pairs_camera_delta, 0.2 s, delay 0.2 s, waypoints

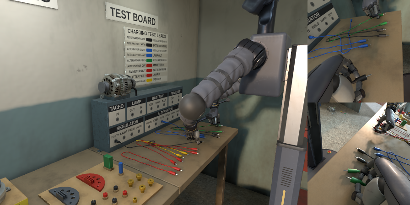R 455 174 1432, 23 97 6, -54 18 -82, 1, tips 19 35 105, 19 57 107, 7 45 63, -10 43 56, -22 42 51. L 255 235 1154, 32 92 21, 3 21 -98, 1, tips 18 -36 106, 19 -57 107, 7 -45 62, -10 -43 55, -22 -42 50. Base. Camera 496, 0 -98 -21

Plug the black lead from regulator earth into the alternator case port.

R: position x=-5 y=-7 z=-1 rotation rx=+0.4 ry=+5.5 rz=+0.9 grip=-1 thumb thumb_x=+1 thumb_y=+12 thumb_z=-7 index index_x=+2 index_y=-10 index_z=-5 middle middle_x=+0 middle_y=+0 middle_z=+0 ring ring_x=+0 ring_y=-1 ring_z=-1 little little_x=+1 little_y=-1 little_z=+0 | L: position x=-3 y=-7 z=+2 rotation rx=-1.0 ry=-4.1 rz=-1.5 grip=+1 thumb thumb_x=+1 thumb_y=-11 thumb_z=-6 index index_x=+2 index_y=+12 index_z=-6 middle middle_x=+0 middle_y=+0 middle_z=-1 ring ring_x=+0 ring_y=+0 ring_z=+0 little little_x=+1 little_y=+1 little_z=+2 | base forward=+0 left=+0 turn_left=+0.0
